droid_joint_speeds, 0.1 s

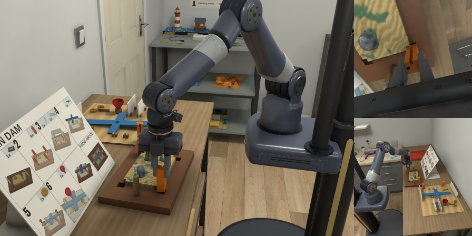R joints -52 50 67 0 62 -36, 393 432 931, 0 0 -100, -100 2 0, 21. Torso joints 528. Base. Camera 161 1254 1492, 20 -89 -42, -97 -22 1

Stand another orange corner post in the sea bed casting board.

[0.00, 0.01, 0.05, 0.00, -0.06, 0.00, 1.00, 0.000, 0.000, 0.000, 0.00]
